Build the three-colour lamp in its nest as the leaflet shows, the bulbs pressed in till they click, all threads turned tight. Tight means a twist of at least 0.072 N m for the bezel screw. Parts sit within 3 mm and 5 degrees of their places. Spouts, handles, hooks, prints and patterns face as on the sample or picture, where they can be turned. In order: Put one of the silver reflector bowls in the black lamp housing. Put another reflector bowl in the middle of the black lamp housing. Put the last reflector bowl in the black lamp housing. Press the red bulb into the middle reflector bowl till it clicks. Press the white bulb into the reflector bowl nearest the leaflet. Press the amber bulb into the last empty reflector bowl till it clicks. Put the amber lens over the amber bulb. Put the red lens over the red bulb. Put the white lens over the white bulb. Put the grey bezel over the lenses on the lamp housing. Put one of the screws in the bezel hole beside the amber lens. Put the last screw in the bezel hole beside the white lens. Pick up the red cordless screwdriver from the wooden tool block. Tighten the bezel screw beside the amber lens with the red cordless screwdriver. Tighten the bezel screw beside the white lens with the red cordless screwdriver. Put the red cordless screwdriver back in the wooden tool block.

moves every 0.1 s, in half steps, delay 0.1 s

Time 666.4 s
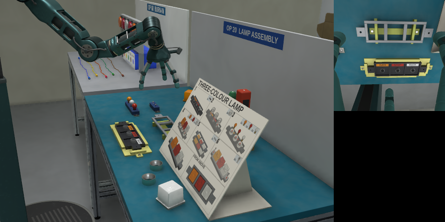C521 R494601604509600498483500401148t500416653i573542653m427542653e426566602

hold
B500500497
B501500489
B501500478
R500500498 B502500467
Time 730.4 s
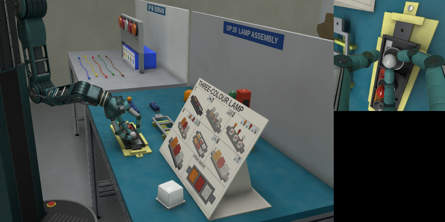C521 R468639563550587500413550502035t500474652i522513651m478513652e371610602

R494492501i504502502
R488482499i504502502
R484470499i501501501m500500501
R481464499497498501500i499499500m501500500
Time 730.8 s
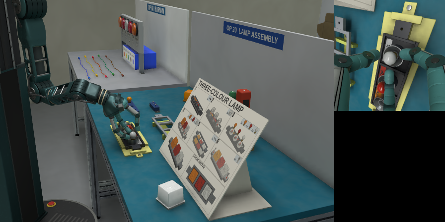C521 R465636563550587500413550502039t500474652i525515653m476514652e371610603

R489466498484492502500
R503472495469484503500
R513478495457478503500
R518482495450476503500
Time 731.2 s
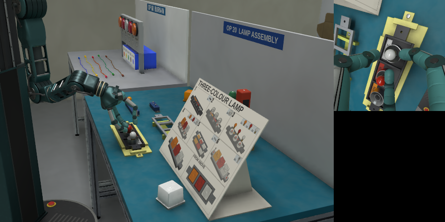C521 R465629562549586488413547483037t500474652i524514653m477513652e371610602

R517482497448474501500
R518480498448474501500
R519478501448474501500
R522474503448472499500
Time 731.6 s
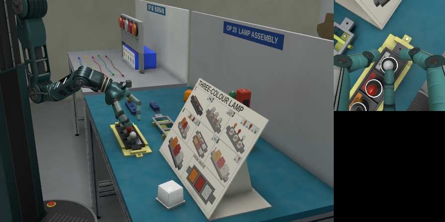C521 R469625561553577464419532450037t500474652i524514653m477513652e371610602

R523474506448472499500
R525472510448474499500
R526468515449472497500
R525466520449472497500
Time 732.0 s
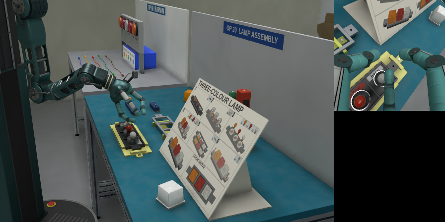C521 R476617563564556448435504424037t500474652i524514653m477513652e371610603

R526464522449472497500
R525464527449472497500
R525464531450472495500
R523464537448472494500
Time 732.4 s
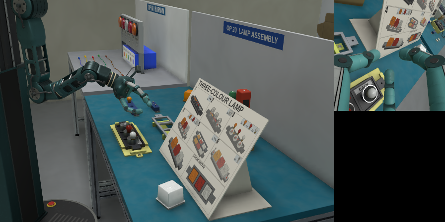C521 R481609568575536445449478416037t500474652i524514653m477513652e370610603

R524462543448470494500
R521462548448470494500
R519464551450472493500
R518466556450472493500
